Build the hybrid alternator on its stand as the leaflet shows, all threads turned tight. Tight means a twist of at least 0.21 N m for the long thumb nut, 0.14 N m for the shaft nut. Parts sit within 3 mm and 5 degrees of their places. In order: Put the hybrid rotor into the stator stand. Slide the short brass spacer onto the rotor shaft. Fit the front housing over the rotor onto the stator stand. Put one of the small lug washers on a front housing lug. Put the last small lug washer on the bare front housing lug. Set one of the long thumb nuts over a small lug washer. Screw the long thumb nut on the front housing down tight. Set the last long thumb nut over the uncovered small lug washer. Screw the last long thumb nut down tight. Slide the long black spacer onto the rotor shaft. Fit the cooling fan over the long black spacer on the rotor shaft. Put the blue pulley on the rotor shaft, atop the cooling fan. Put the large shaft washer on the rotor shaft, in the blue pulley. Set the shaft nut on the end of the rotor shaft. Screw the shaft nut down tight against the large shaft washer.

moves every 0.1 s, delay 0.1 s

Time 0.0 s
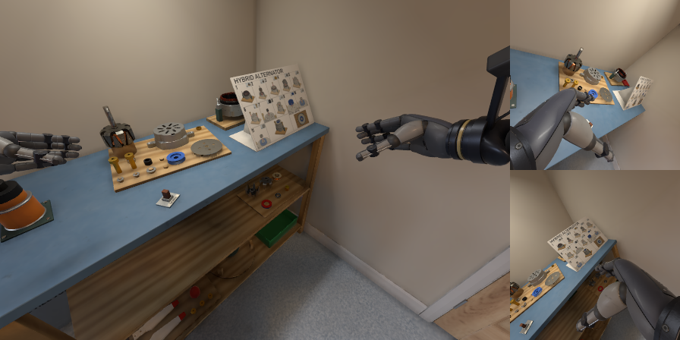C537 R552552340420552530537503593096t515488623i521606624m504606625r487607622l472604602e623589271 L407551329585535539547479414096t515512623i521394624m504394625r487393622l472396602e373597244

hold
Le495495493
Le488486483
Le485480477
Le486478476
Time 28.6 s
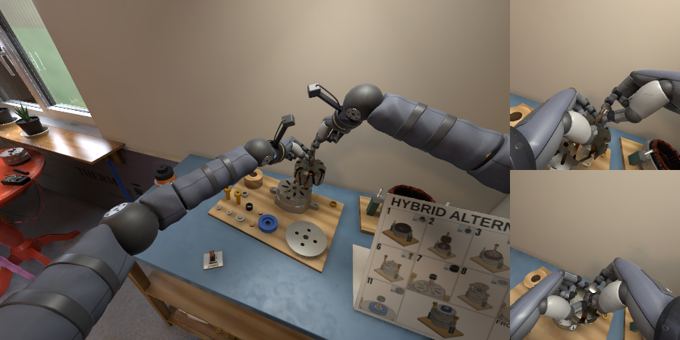C537 R542581385468594512534500594003t515535624i516559626m506545562r489543556l478542551e607551300 L541590385586550507508500400002t514466623i516441625m507455563r490457556l478458551e441578304

R496495498 L496495498 B500500494
R495495498 L496495497 B500500493
R494495498500499500500 L494495498501499500500 B500500492
R491495499500498500500 L491494498 B500500491
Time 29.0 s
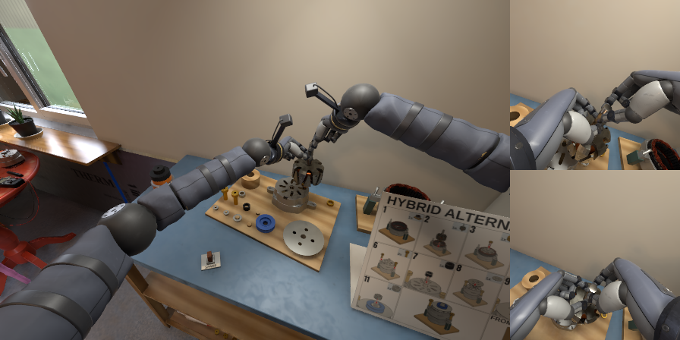C537 R541581385468594511534500594003t515535624i516559626m506545562r489543556l478542551e606551301 L539590385586550508509500400002t514466623i516441625m507455563r490457556l478458551e439578303

R489495499 L489494499500498500500 B500500489
R487495499501498500500 L488495499 B500500488
R486495499501498500500 L487494499501498500500 B500500486
R486495500500498500500 L486494499501498499500 B500500485
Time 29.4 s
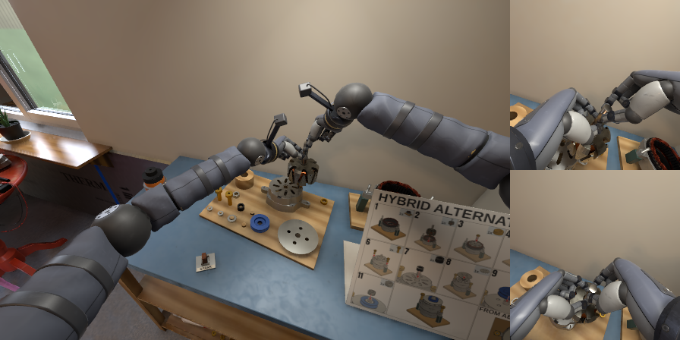C537 R537581386468594511531500595003t515535624i516559626m506545562r489543556l478542551e604551303 L535590386586550510511500401002t514466623i516441625m507455563r490457556l478458551e437579303

R484495500500497500500 L484494499500497499500 B500500484
R482495500501497500500 L482494500500497500500e487498499 B500500484
R480495500501497500500 L480494500501497500500e485499498 B500500482
R479495500500497500500 L479494500501497500500e485501497 B500500481
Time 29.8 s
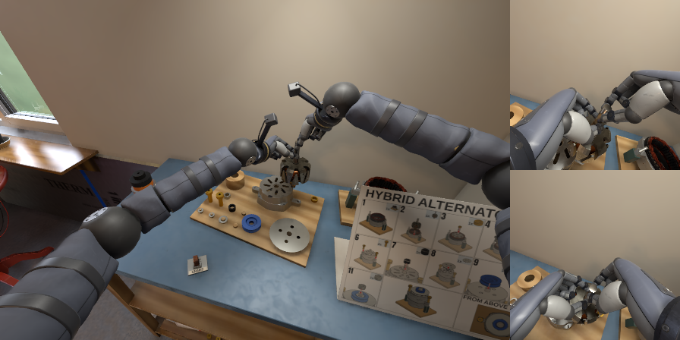C537 R530581387467594509528500596003t515535624i516559626m506545562r489543556l478542551e599551306 L528590387585550513516499401002t514466623i516441625m507455563r490457556l478458551e431580302

R478495500500497500500 L478495499501497500500e485502497 B500500480
R477495500501496500500 L478494499501496499500e484502497 B500500480
R476495500501496500500 L476495499500496499500e483502496 B500500479
R475495500501496500500 L475494499500496500500e483500496 B500500478
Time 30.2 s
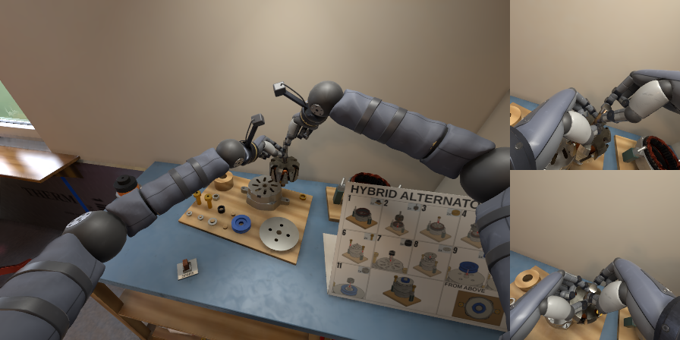C537 R520581389467594507522500598003t515535624i516559626m506545562r489543556l478542551e593550310 L518590389585550518521500402002t514466623i516441625m507455563r490457556l478458551e425581301

R474494499501496500500 L474494499501496500500e483501495 B500500477
R474495498500496500500 L474494498501496500500e482502494 B500500477
R473495498500496501500 L473494497501496500500e482502494 B500500477
R472495498501495501500 L472494497500496500500e482502493 B500500476
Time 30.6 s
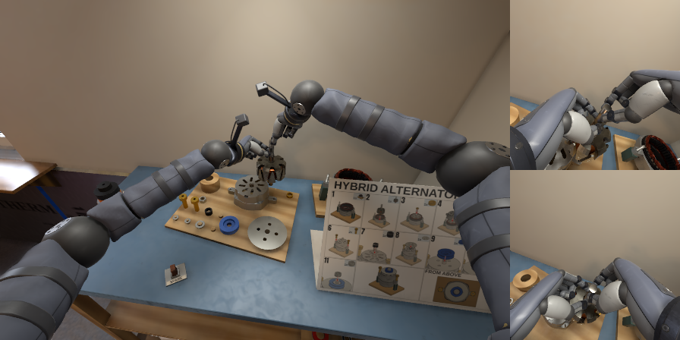C537 R509581390467594505516501599003t515535624i516559626m506545562r489543556l478542551e585550314 L507590389583550523527500404002t514466623i516441625m507455563r490457556l478458551e417582298

R472495498501495500500 L472495497500495499500e482501493 B500500476
R472495497501496500500 L472495496501495499500e481501492 B500500476
R471495496501496500500 L471494496501496500500e481500492 B500500476
R471494496500495500500 L471494495501496500500e482502491 B500500476
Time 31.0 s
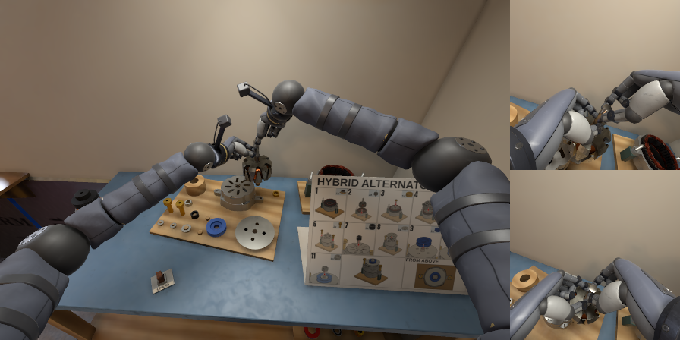C537 R497582390466594503509500600003t515535624i516559626m506545562r489543556l478542551e576550317 L495590389582550529534499406002t514466623i516441625m507455563r490457556l478458551e409583294

R471494496500495500500 L471494495501495500500e482502490 B500500476
R471495495501495501500 L471494494500495500500e482500490 B500500476
R472495494501495501500 L472494494500495500500e482499490 B500500477
R472494494501496500500 L473494493501495500500e483500489 B500500477
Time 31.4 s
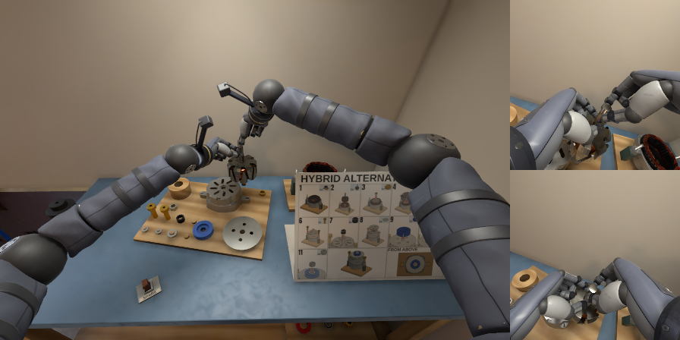C537 R484582389466594500501500600003t515535624i516559626m506545562r489543556l478542551e567550319 L482590389579550535541499409002t514466623i516441625m507455563r490457556l478458551e402584290

R472494494501496500500 L472494493501496500500e483501488 B500500477
R473494493501496500500 L473494492501496500500t511466483e484499489 B500500478
R474495493500496500500 L474495492501496500500e484499489 B500500479
R474495493500495501500t508535482 L474494492501496500500e484499488 B500500480
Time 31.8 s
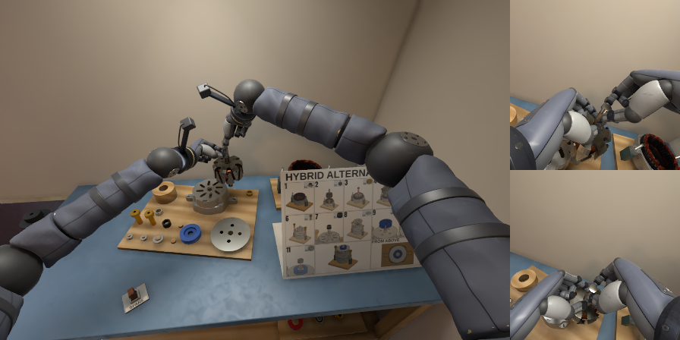C537 R472582388467594498495500600003t515535624i516559626m506545562r489543556l478542551e557549320 L470590387576550540547500412002t515466623i516441625m507455563r490457556l478458551e395585285

R475495492501495501500 L475494492500496500500e486500488 B500500480
R477494492501496500500 L477494491500496500500e486498488 B500500481
R478495491500497500500 L478494491501496500500e487499488 B500500482
R478495491500497501500 L479494491501496500500e487498488 B500500484
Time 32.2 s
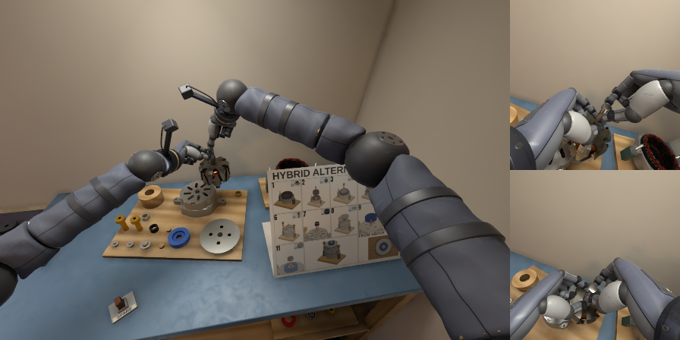C537 R461581385467594496488500599003t516535624i516559626m506545562r489543556l478542551e548549319 L459590385574550545552499415002t515466623i516441625m507455563r490457556l478458551e388585279

R479495491501496501500 L479494491501496500500e488497489 B500500485
R481495491501497500500 L480494491501496500500e489498489 B500500486
R483495492501497500500 L482494492501497500500e490498490 B500500487
R484494492500497501500 L485494492501497500500e491498491 B500500488
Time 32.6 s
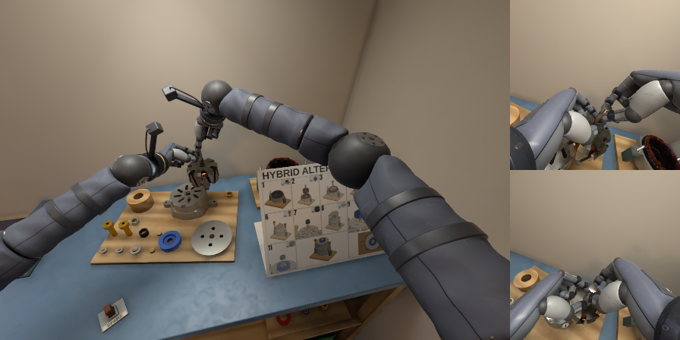C537 R452582383467594494483500599003t516535624i516559626m506545562r489543556l478542551e541549318 L450590382571550549557500418002t515466623i516441625m507455563r490457556l478458551e384585274

R486495492500498501500 L487494492500497500500e492498492 B500500489
R488495492501498500500 L488494492500498500500e493498492 B500500490
R489495493501498500500 L488494493501498500500e494498493 B500500492
R489495493500498500500 L489494493501498500500e494498493 B500500494
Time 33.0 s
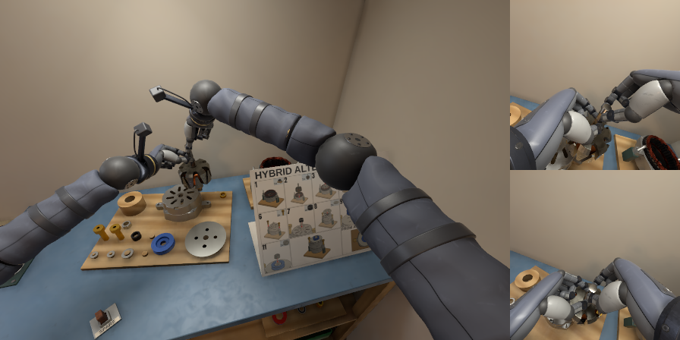C537 R446581381467594493479500598003t516535624i516559626m506545562r489543556l478542551e535549317 L444590380570550551560499420002t515465623i516441625m507455563r490457556l478458551e380584270

R490495493 L491495493501498500500e495498494 B500500495
R493495494501499501500 L493494494e496497496 B500500496
R496495494501499501500 L495494495500499500500e497498497
R498495495 L497494495e498499498
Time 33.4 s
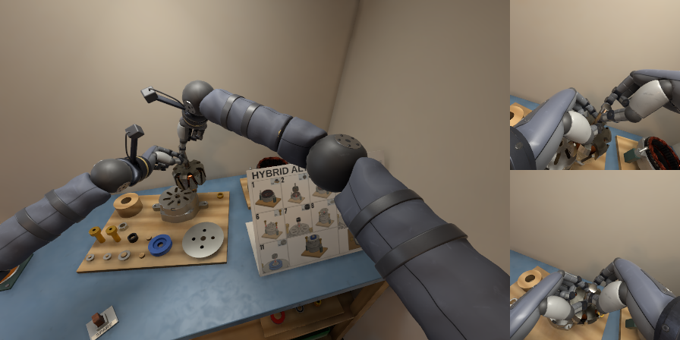C537 R442581380467594492477500597003t516535624i516559626m506545562r489543556l478542551e532549316 L440590379568550553561500421002t515466623i516441625m507455563r490457556l478458551e378583268

R498495495 L498494495501499500500e498499498
R498495495500499500500 L498494496e499498499
Le500498500
hold
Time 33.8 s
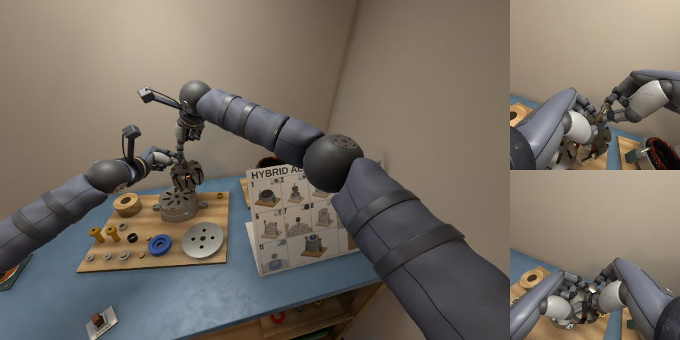C537 R440581379467594492476500597003t516535624i516559626m506545562r489543556l478542551e530549315 L439590378568550554562499422002t515466623i516441625m507455563r490457556l478458551e378583267

L501495497
hold
hold
R506491498 L505492498500501500500
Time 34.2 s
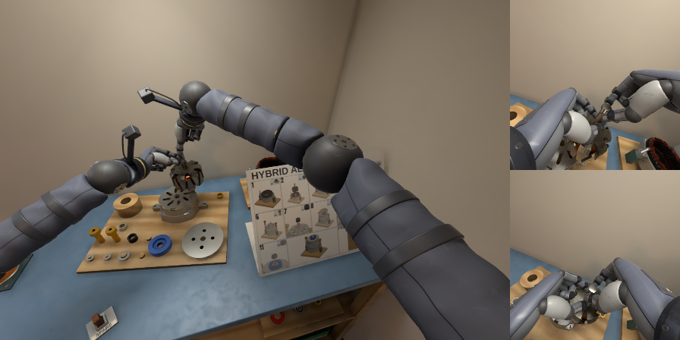C537 R440582379467594492476500597003t516535624i516559626m506545562r489543556l478542551e530549315 L438590378568550554562499422002t515466623i516441625m507455563r490457556l478458551e377583267

R511488500500501500500e507492501 L509489500
R515486501500502500500e511489501 L514487501501502500500
R518484502501503500500e514488501 L518485502
R523481504501503501500e517490503 L522482505501503500500
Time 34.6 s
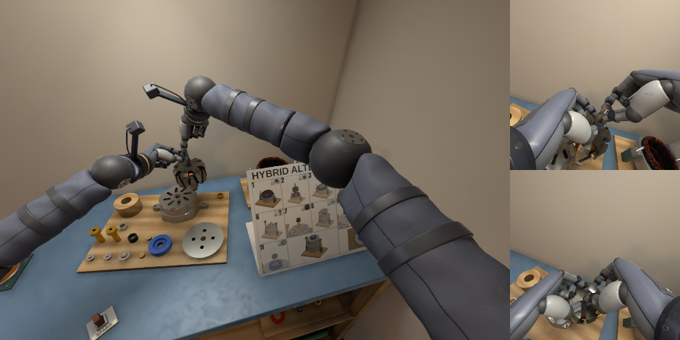C537 R444579381468594492478501598003t516535624i516559626m506545562r489543556l478542551e533547316 L443588379569550552560499420002t515465623i516441625m507455563r490457556l478458551e379583269

R528480506500504501500e520495503 L526481506500504501500
R531479507500505500500e521496502 L530480508500504501500
R534480508500505500500e522494502 L533481509501504500500
R535481508500505500500e523493501 L534482509501505500500
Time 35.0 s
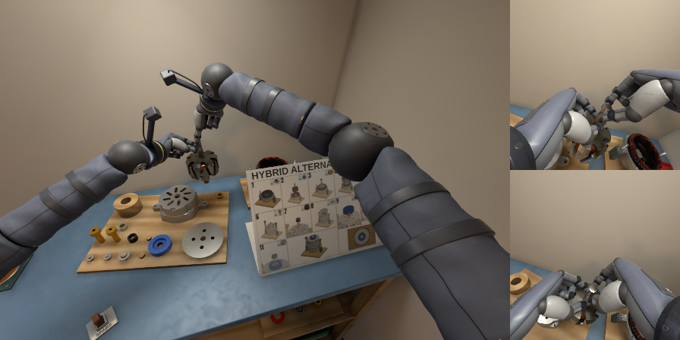C537 R455573385467594494484500599003t515535624i516559626m506545562r489543556l478542551e540544317 L454582384572550548556499417002t515465623i516441625m507455563r490457556l478458551e384581277

R536481508501505500500e523493501 L535483509501505500500
R536483508501505501500e525493500 L535484508501505500500
R536485509500505501500e522495500 L535486509500505500500
R537486509500505500500e521496499 L535487509500505500500
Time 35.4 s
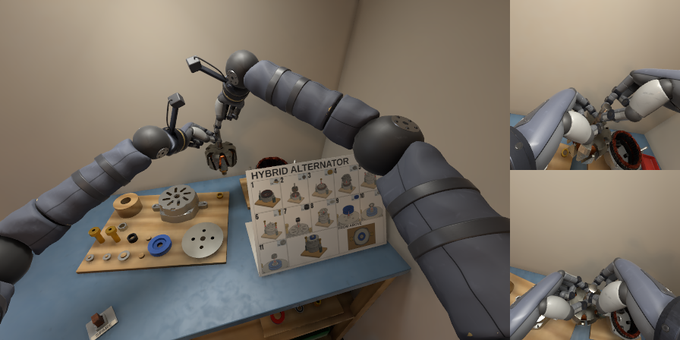C537 R470568390466594497491500600003t515535624i516559626m506545562r489543556l478542551e550542318 L468577389576550542549499413002t515465623i516441625m507455563r490457556l478458551e393578287

R537487509500506500500e521497498 L536488509501505500500
R537489509500506500500e521497497 L536490509501505500500
R537490509501505500500e520497498 L536490509501505500500
R537491509501505500500e519499498 L536492509501505500500
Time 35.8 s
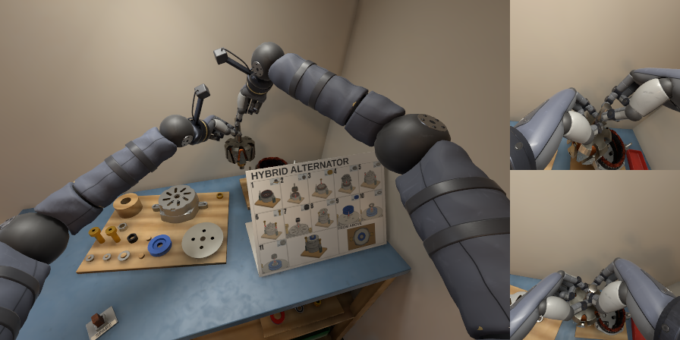C537 R485565396466594499499501600003t515535624i516559626m506545562r489543556l478542551e559541318 L484574395579550536542499409002t516465623i516441625m507455563r490457556l478458551e405575295

R537491509500506500500e517499497 L536492509501505499500
R536493508500506500500e516499497 L535493508500505499500
R534493508501505500500e515499497 L533494508500504500500
R530493506501504500500e513499497 L529494506501504500500
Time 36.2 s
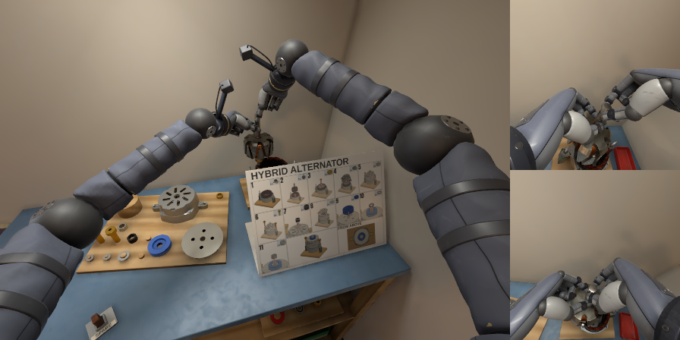C537 R501564402467594502507501600003t515535624i516559626m506545562r489543556l478542551e566541317 L499573401581550529535499406002t516465623i516440625m507455563r490457556l478458551e418572301

R525493504500504501500e510499498 L524494504501503500500
R518493503500503500500e507499497 L517494502501502500500
R513494501501502500500e505499499 L511494500501502500500
R509494499501502500500e504500499 L508495499
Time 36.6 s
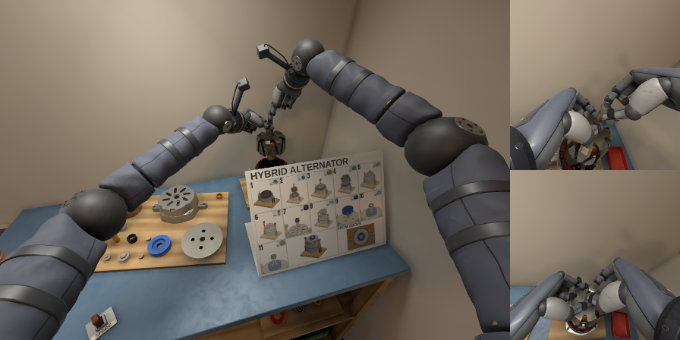C537 R510565405466594503511501599003t515534624i516559626m506545562r489543556l478542551e570542316 L508574404582550526530499405002t516465623i516440625m507455563r490457556l478458551e428570304

R508494499e503499498 L507494498
R505493498e502498498 L505494497
Re500499500 L502494496500501499500
hold
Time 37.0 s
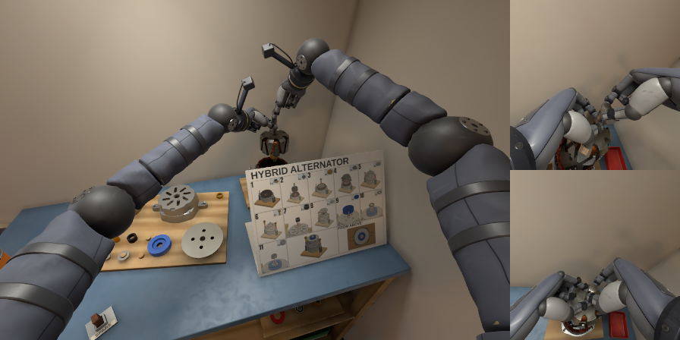C537 R513564406467594504512501599003t515534624i516559626m506545562r489543556l478542551e572542316 L511573405583550525530500404002t516465623i516440625m507455563r490457556l478458551e432569305

R500494496
R500495496 L499496495
R502500495 L501501495
R504507495 L502507495
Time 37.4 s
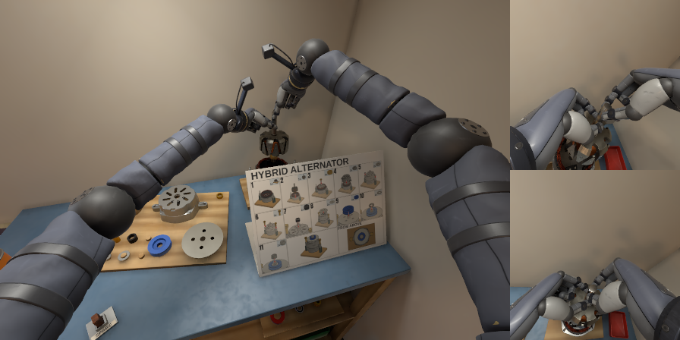C537 R513565406467594504512500599003t515535624i516559626m506545562r489543556l478542551e572542316 L511574405583550525529499404002t516465623i516440625m507455563r490457556l478458551e432569305

R504513495 L502513495
R503516495500501500500 L501517495
R502518495e508509498 L499518495
R501517496e507508498 L498518496
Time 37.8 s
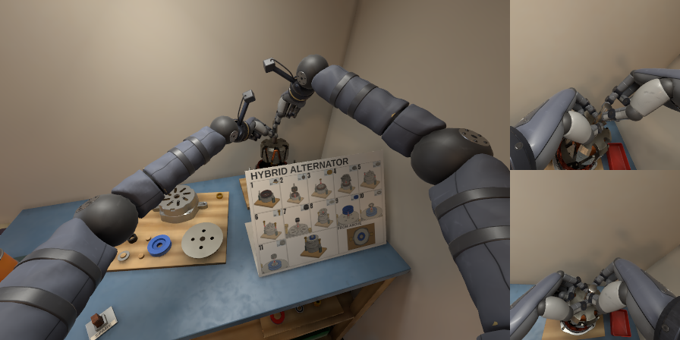C537 R514573405467594504513501599003t515534624i516559626m506545562r489543556l478542551e575546316 L512582405583550524529499404002t516465623i516441625m507455563r490457556l478458551e432573304

R500516496e504508500 L498516496
R500513496e504508499 L499513496
R501508496e503506499 L499509496
R501504496e502504499 L499504496
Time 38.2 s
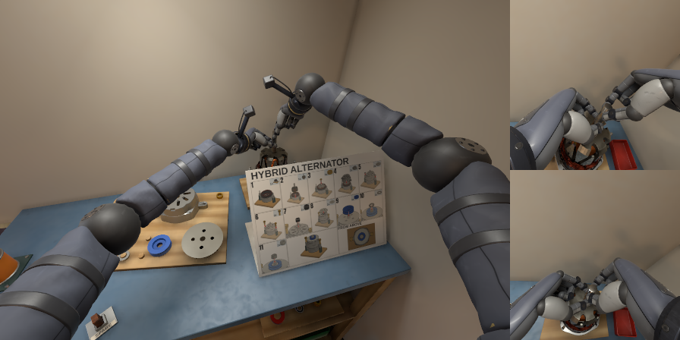C537 R514582405467594504513501599003t516534624i516559626m506545562r489543556l478542551e577550316 L512591404583550524529499404002t516465623i516441625m507455563r490457556l478458551e433578303

Re501500500 L499499496
Lt508467483
hold
L499497496
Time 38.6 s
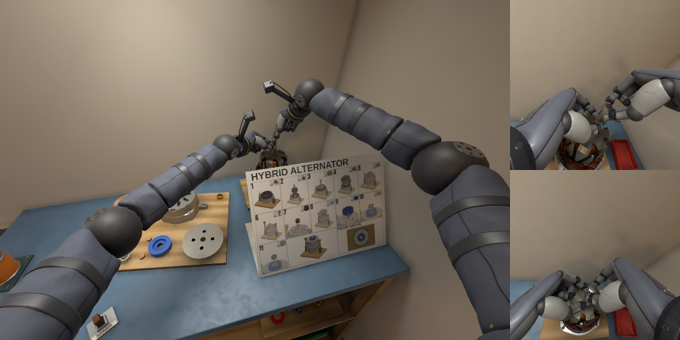C537 R514585405467594504513501599003t516534624i516559626m506545562r489543556l478542551e578552316 L512594405583550525529499404002t515465623i516440625m507455563r490457556l478458551e433579303

R500494497
R499495495 L498496495
R499497493 L498498495
R500499494 L498500496
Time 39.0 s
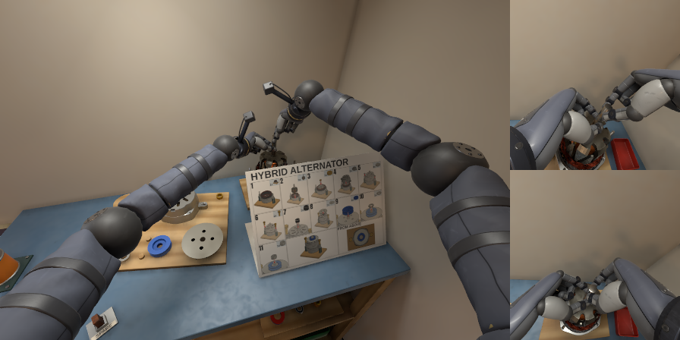C537 R514586405467594504513501599003t516534624i516559626m506545562r489543556l478542551e578552316 L512595404583550525529499404002t515465623i516440625m507455563r490457556l478458551e433580303

R500500496 L498501497
R500498496
L498497496
hold
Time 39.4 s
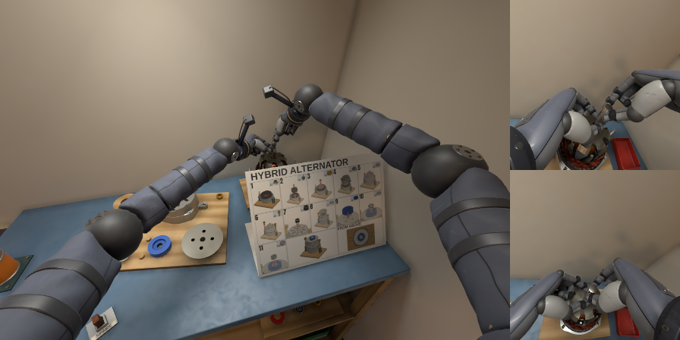C537 R514588405467594504513500599003t516534624i516559626m506545562r489543556l478542551e578553316 L512597404583550524529499404002t515465623i516441625m507455563r490457556l478458551e433581302

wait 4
L498494497
hold
hold
R499496495 L497497496
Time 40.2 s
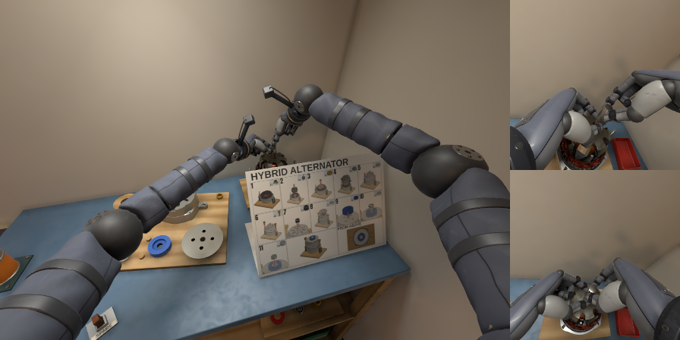C537 R514588405467594504513500599003t516534624i516559626m506545562r489543556l478542551e578553316 L512597404583550524529499404002t515465623i516441625m507455563r490457556l478458551e433581302

R499499495 L497500497
R499501495 L497501497
R500500495 L498501497
R500498495
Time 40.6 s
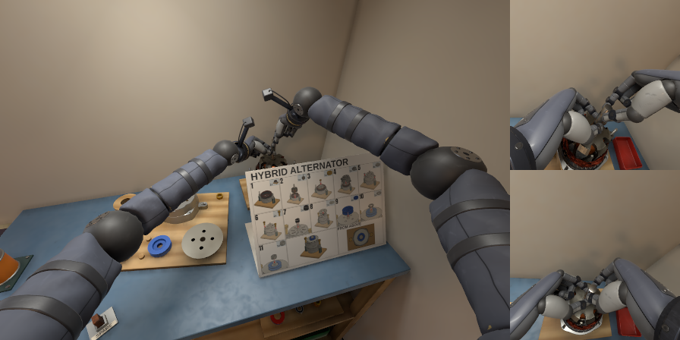C537 R514590405467594504513500599003t516535624i516559626m506545562r489543556l478542551e578554316 L511599404583550524529499404002t515465623i516441625m507455563r490457556l478458551e433582302

L498496496
hold
hold
R500497495 L498498497
R500500495 L498501497
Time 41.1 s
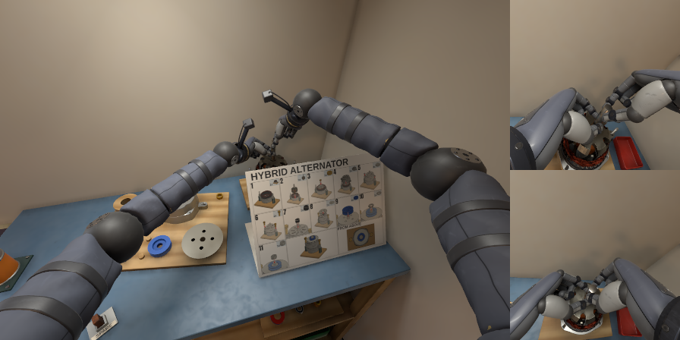C537 R514590405467594504513500599003t516535624i516559626m506545562r489543556l478542551e579555316 L511599404583550525529499404002t515466623i516441625m507455563r490457556l478458551e433582302

R500502496 L498502497
R500501496 L498501497
L498499497
hold
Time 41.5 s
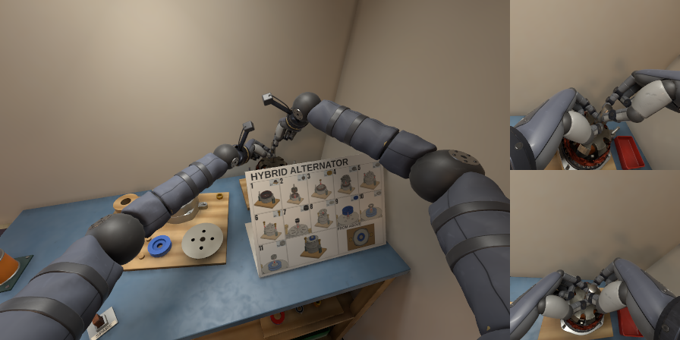C537 R514592405466594505513500599003t516535624i516559626m506545562r489543556l478542551e579556316 L511601405583550525529499404002t515466623i516441625m507455563r490457556l478458551e433583302

R500499496
hold
hold
R501498498 L499498499
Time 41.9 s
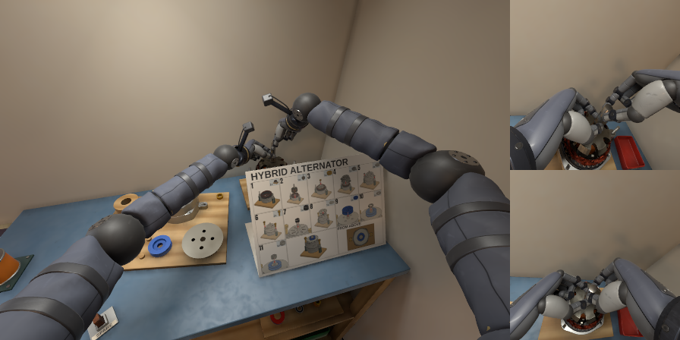C537 R514592405466594505513500599003t516535624i516559626m506545562r489543556l478542551e579556316 L511601405583550525529500404002t516466623i516441625m507455563r490457556l478458551e433584302

R501498500 L499497501
R499498500 L497497502
R497498498 L495497501
R496498495 L494497497
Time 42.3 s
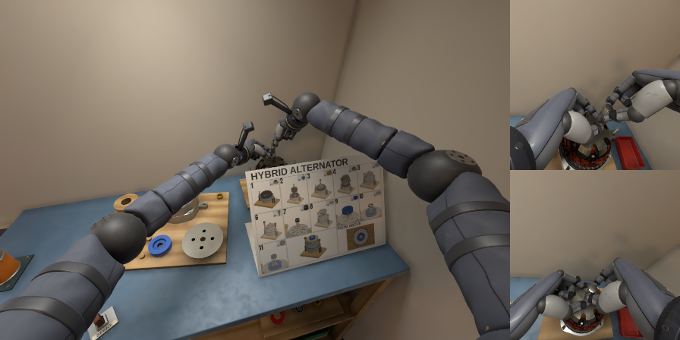C537 R513592406466594504513500599003t516535624i516559626m506545562r489543556l478542551e578556317 L511601406583550524529499404003t516466624i516442625m507455563r490457556l478458551e434583302

R496498493 L494497495
R498498491 L496497493
R502498491 L499497492
R504497492 L502497493
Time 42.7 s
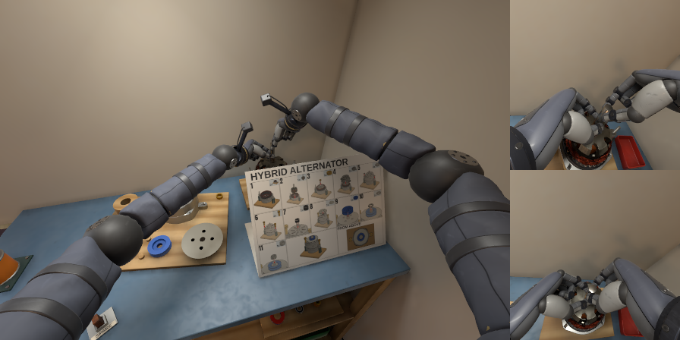C537 R513592404466594505513500599003t516535624i516559626m506545562r489543556l478542551e578556316 L510601404583550525529499404002t516466623i516441625m507455563r490457556l478458551e432584301

R505498494e505498498 L503497495
R505498498e501498499 L503497498
R504498501e498499501 L503498501e505497503
R502497503e495500502 L500497503e504493503
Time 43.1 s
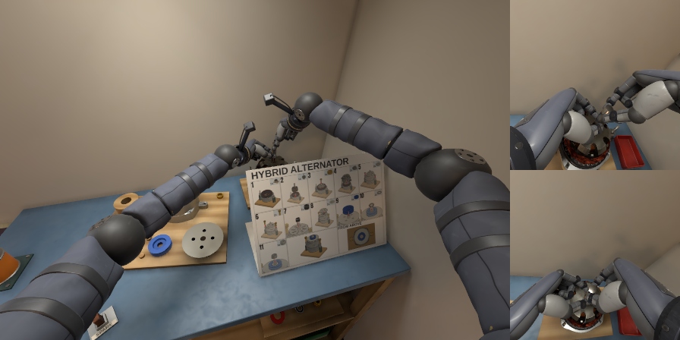C537 R515591405466594505513499599003t516534624i516558626m506545562r489543556l478542551e581554316 L512600405583550525529500404003t515466623i516442625m507455563r490457556l478458551e434583302

R498498503e494499502 L498497504e503493502
R496498500e495499502 L496497501e500498501
R494498497e496499501 L493497499e496500500
R495498495e500499500 L494497497e494502499
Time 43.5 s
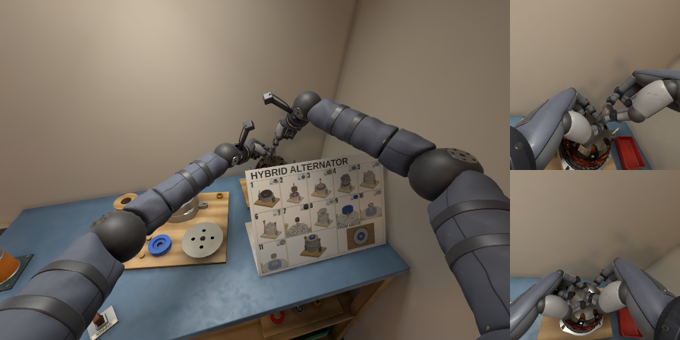C537 R514592406467594504513500599003t516534624i516558626m506545562r489543556l478542551e578555317 L511601406583550524529499404003t516466624i516442625m507455563r490457556l478458551e434582303

R498495494e503498499 L496495496e494501499
R499494493e504499499 L498494495e497500500
R500494494e503499499 L499493496e500499500
R500493495e502498499 Le500499500
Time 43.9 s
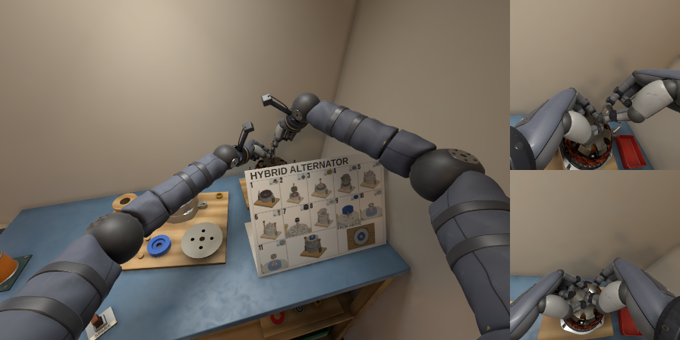C537 R513593405467594504513501599003t515534624i516559626m506545562r489543556l478542551e578555315 L511602404583550524529499404003t515466624i516442625m507455563r490457556l478458551e433583301

Re500499500
hold
hold
R499494495 L498494497
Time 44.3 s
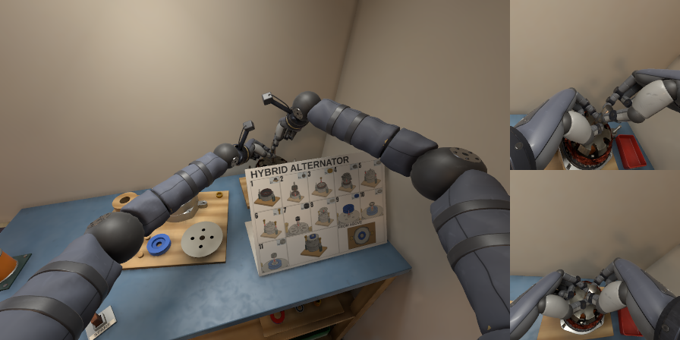C537 R514592405467594504513501599003t515534624i516559626m506545562r489543556l478542551e579555315 L511601404583550524529499404003t515466623i516442625m507455563r490457556l478458551e433582302

R499497495 L498497497
R499499495 L498498497
R499500495 L497499497
hold
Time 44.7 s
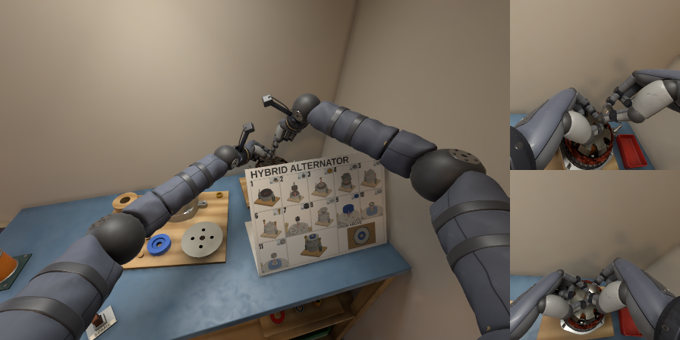C537 R514594405467594504513500599003t515534624i516559626m506545562r489543556l478542551e579555316 L511603405583550524529499404003t515466623i516442625m507455563r490457556l478458551e433583302

L498495497
hold
hold
R499498496t504519493i504479492 L498496497t504481493i503518493
Rt501500500i500499500 Lt500499500i500501500
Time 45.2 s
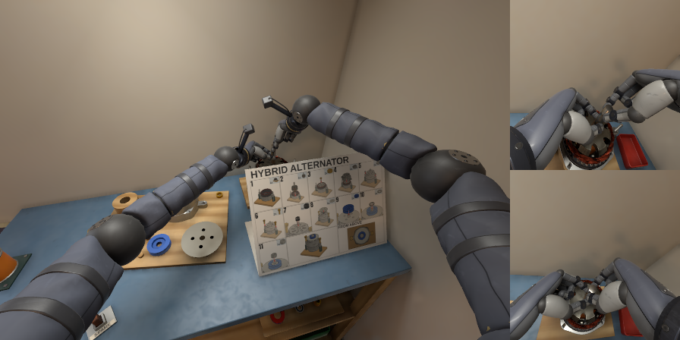C537 R514594405467594504513500599003t515534624i516559626m506545562r489543556l478542551e579556316 L511603405583550524529499404003t516466624i516442625m507455563r490457556l478458551e433584301

Rt500499500i499502500 Lt500502500i500499500
R498498496t499497500i498502499 Lt500503500i500498500
Rt500496500i499502499 L499499498t501504499i500497499
Rt499492500i499505499m500500502r500499502l500499501 Lt500508500i499493499m500500502r500501502l500501501
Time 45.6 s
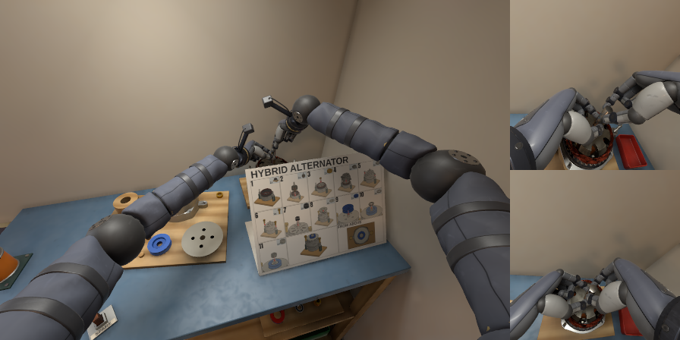C537 R514593405466594505513500599006t516533624i515563627m506545562r489543556l478542551e579556317 L511602405583550525529500404006t515468624i516439626m507455563r490457556l478458551e433584303

Rt500491500i499508499m500497504r500500504l501497503 Lt500508501i500491500m500503504r500500504l501503503
Ri500508499m500500506r500499504l500499504 Li500493501m500501507r500501505l501502506
Ri500504499m500498506r500498506l501498504 Lm500500504r500501503l501501504
Rt500499500i500499500m500500506r500498505l501499506 Lm500500506r500503504l500500502
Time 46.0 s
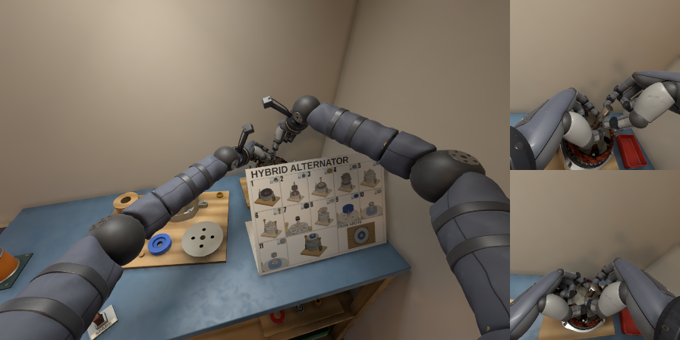C537 R514594405466594504513500599018t515524624i515571625m506543566r490542559l478540553e579556317 L511603405583550525529499404017t515476624i515430625m507457567r490457560l478460554e433584303

Rm500500506r500499504 Lm500500505r500502503l500500502
Lm500500502r500501505
Rr500500502 Lm500500502r500500502
Lm500500502r500500502l500500502
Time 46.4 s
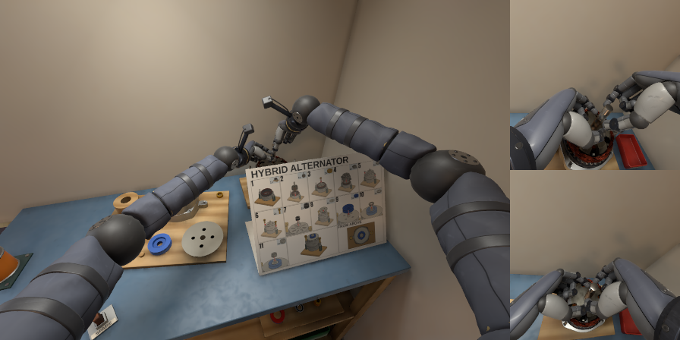C537 R514594405467594504513500599019t515523624i515571625m506543573r490540565l479539559e579556317 L511603405583550525529499404019t515477624i515429626m507457573r490460564l478460557e434584303

R501495500 L498497499
R502488499 L493492498
R504479499 L488485497
R506472499 L484480495
